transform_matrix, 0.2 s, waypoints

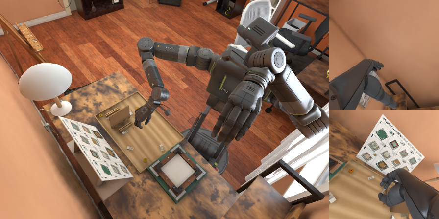R 422 -331 175, -1 -3 -100, 93 -37 0, 18, tips 15 31 124, 24 64 125, 6 64 125, -10 40 66, -21 39 59. L 569 38 710, 59 0 -81, -81 0 -59, 96, tips 15 12 123, 21 -106 124, 4 -106 125, -13 -107 122, -28 -104 102. Base. Camera 893 35 1145, -53 -27 -81, -56 82 8
right matrix: 0.373 0.928 -0.013 0.422 0.927 -0.374 -0.032 -0.331 -0.035 0.000 -0.999 0.175; gripper: 0.018; thumb: 0.015 0.031 0.124; index: 0.024 0.064 0.125; middle: 0.006 0.064 0.125; ring: -0.010 0.040 0.066; little: -0.021 0.039 0.059
left matrix: 0.001 -0.810 0.587 0.569 -1.000 0.001 0.003 0.038 -0.003 -0.587 -0.810 0.710; gripper: 0.096; thumb: 0.015 0.012 0.123; index: 0.021 -0.106 0.124; middle: 0.004 -0.106 0.125; ring: -0.013 -0.107 0.122; little: -0.028 -0.104 0.102
base: 0.000 0.000 0.000

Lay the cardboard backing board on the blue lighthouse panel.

right matrix: 0.529 0.848 -0.032 0.424 0.846 -0.530 -0.052 -0.355 -0.061 0.000 -0.998 0.174; thumb: 0.015 0.030 0.124; index: 0.024 0.063 0.125; middle: 0.007 0.063 0.125; ring: -0.010 0.040 0.067
left matrix: 0.001 -0.810 0.587 0.569 -1.000 0.000 0.002 0.038 -0.002 -0.587 -0.810 0.710
